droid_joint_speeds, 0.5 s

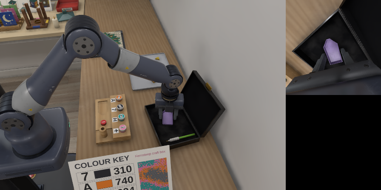R joints -3 53 68 0 58 -73, 606 31 21, 1 1 -100, 97 -25 0, 51. Torso joints 429. Base. Camera 411 -554 758, 11 70 -70, 98 -17 -2

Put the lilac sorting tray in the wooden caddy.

[0.00, -0.03, 0.00, 0.00, 0.03, 0.00, 0.64, 0.000, 0.000, 0.000, 0.000]
